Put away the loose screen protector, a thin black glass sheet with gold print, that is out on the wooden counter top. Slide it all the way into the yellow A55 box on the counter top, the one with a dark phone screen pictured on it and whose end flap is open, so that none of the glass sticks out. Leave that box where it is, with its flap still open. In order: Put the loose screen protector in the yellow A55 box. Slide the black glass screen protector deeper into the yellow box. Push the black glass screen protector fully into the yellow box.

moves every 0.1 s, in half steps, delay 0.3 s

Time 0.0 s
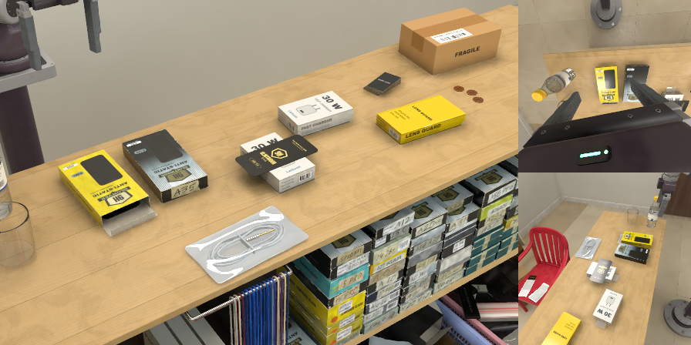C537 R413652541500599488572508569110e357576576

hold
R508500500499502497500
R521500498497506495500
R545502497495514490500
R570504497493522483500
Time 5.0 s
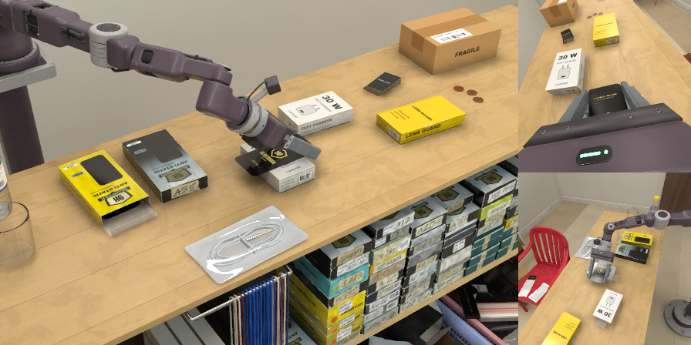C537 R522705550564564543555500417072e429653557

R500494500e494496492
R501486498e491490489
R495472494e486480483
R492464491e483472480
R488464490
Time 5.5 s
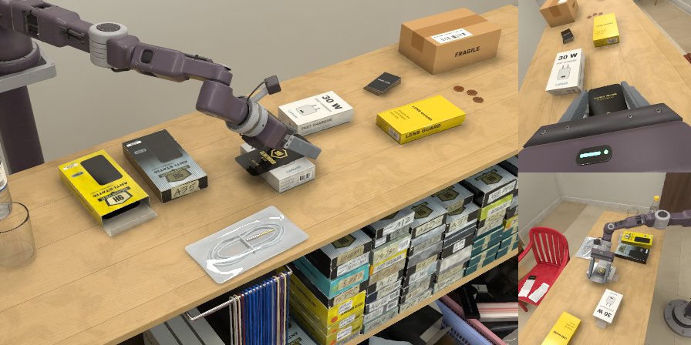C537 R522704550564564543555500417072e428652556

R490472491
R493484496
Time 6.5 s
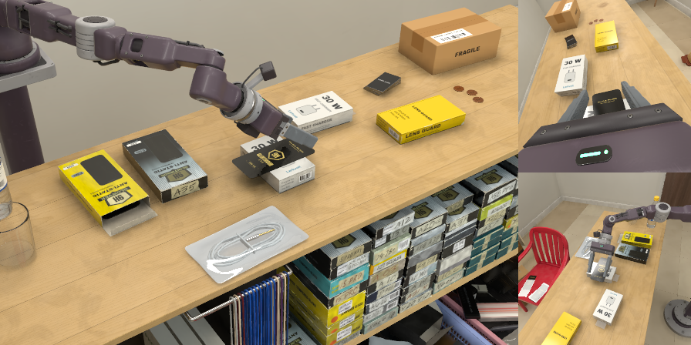C537 R520697548564564543555500417067e425647552

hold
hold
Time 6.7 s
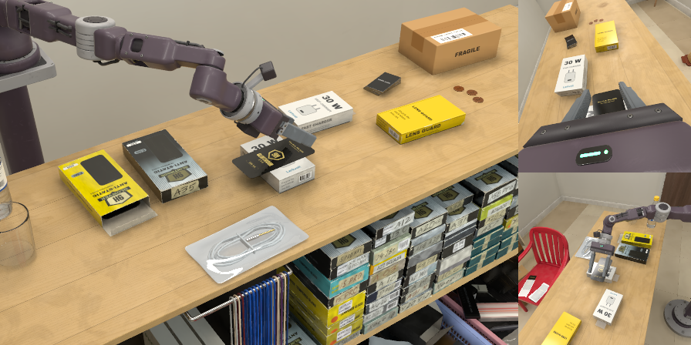C537 R520697548564564543555500417063e425647552

hold
hold
hold
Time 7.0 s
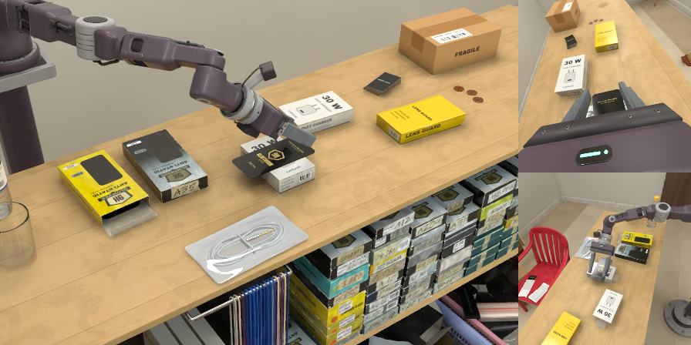C537 R520697548564564543555500417081e425647552

R502502501
R504510501
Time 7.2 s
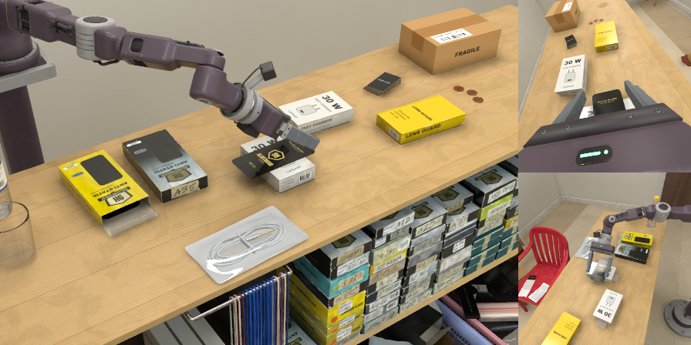C537 R520697548564564543555500417086e425647552

R505522504
R506534506
R508538509498498499500
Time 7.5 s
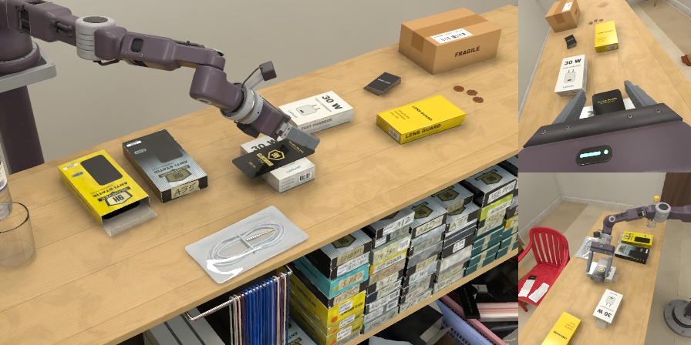C537 R520697548564564543555500417086e425648553

R506532506
R503522503
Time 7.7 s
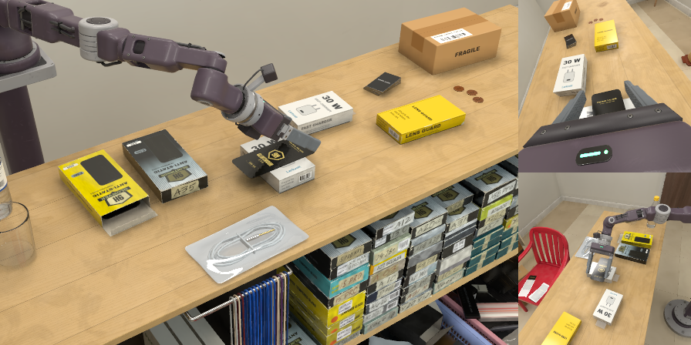C537 R521699548564564543555500417086e426650554

hold
hold
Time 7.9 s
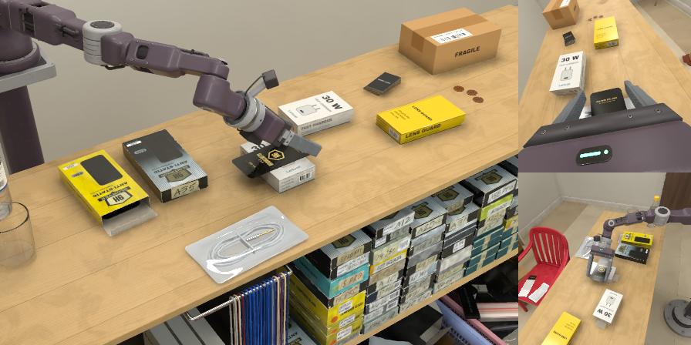C537 R522703549564564543556500417086e428652556

hold
R500500500502500501477
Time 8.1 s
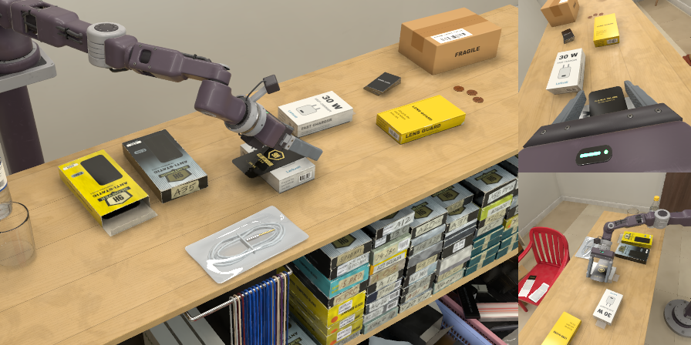C537 R522705549564564543556500417086e428653557

hold
hold
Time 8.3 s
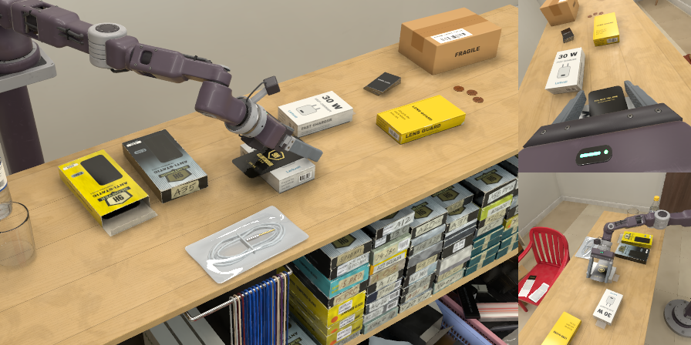C537 R522705549564564543556500417086e429653557

hold
hold
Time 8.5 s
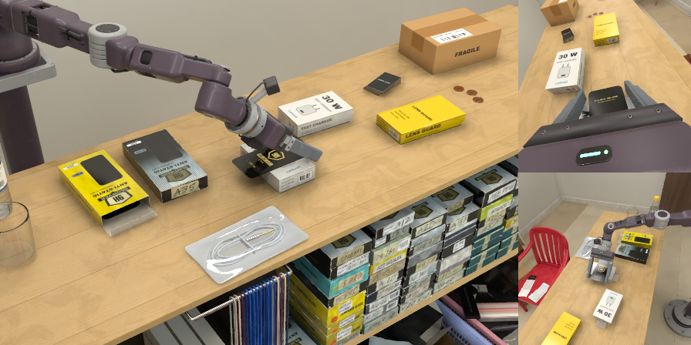C537 R522705549564564543556500417086e429654557

hold
hold
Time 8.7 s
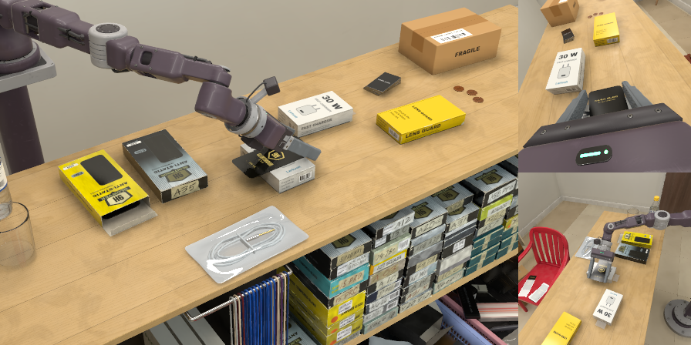C537 R522705549564564543556500417072e429654557

hold
R501494498
R501486498e494496492
R497472495e481486475
R492462491e474478469
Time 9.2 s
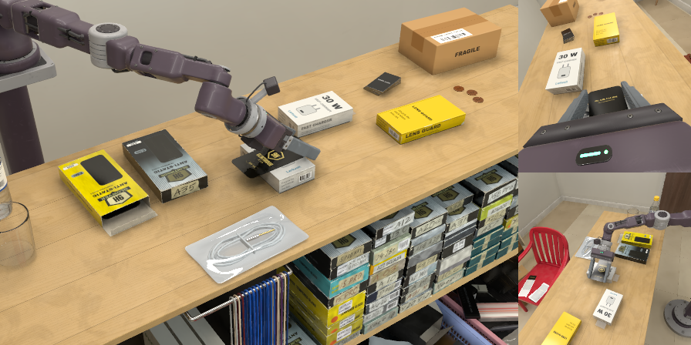C537 R522705549564564543556500417072e429654557

R490462491e479478474
R490472491
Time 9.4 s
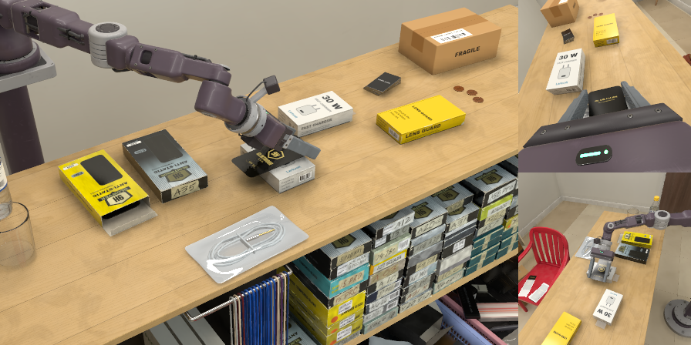C537 R522703549564564543556500417072e427652555

R494486494
R498494499500500500500
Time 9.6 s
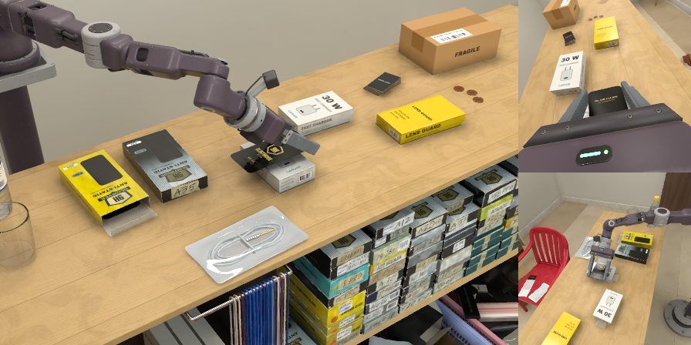C537 R521699548564564543556500417072e425650553

hold
hold
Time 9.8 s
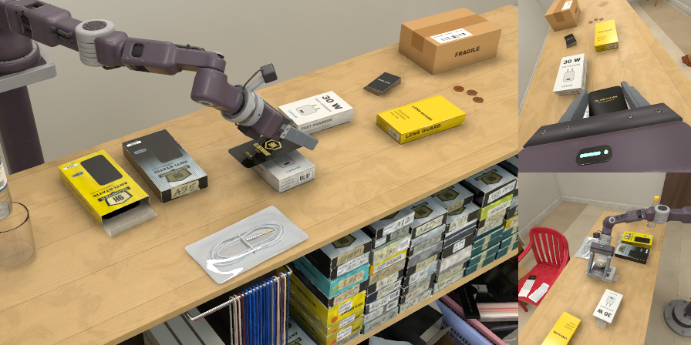C537 R520697547564564543556500417072e425649552

hold
R493500483500508500500
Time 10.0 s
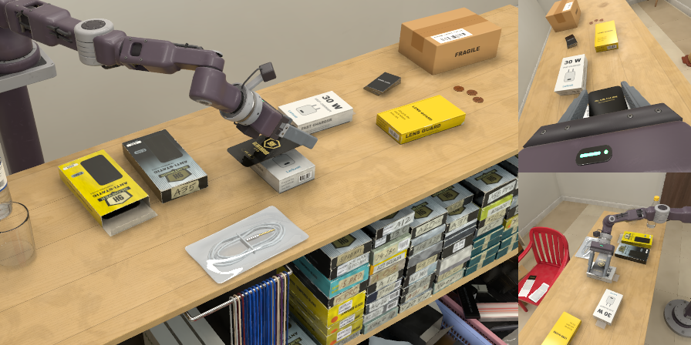C537 R520697547564564543556500417072e424649552

R484500466498518499500
R467500444498528499500
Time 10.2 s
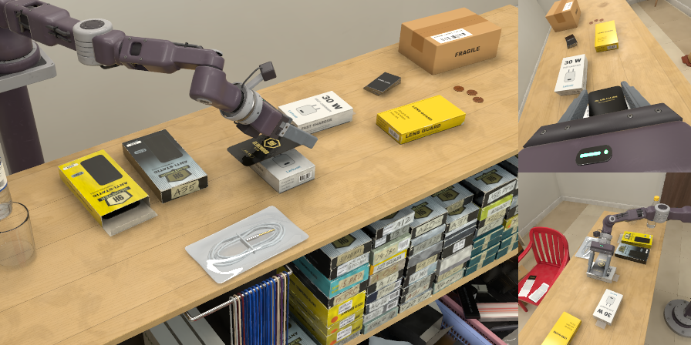C537 R520697547564564543556500417072e424649552

R458502432501536498500
R452502420501542498500
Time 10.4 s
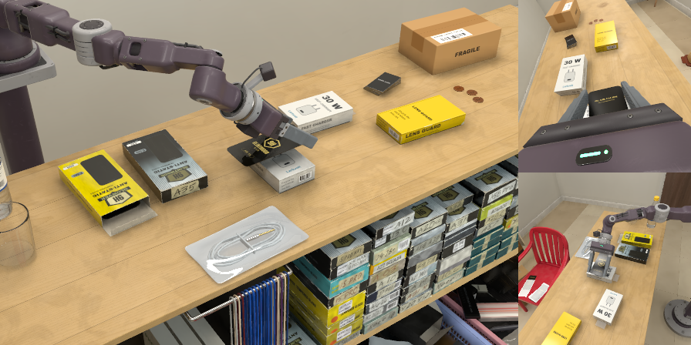C537 R519697545565564541553500415072e419647546

R452502420501542498500
R452502420500542500500
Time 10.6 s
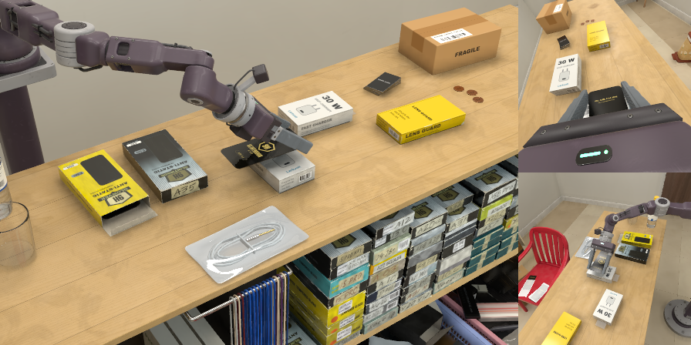C537 R516697539569564533544499410072e410643540

R452502420500542500500
R452502420500542500500
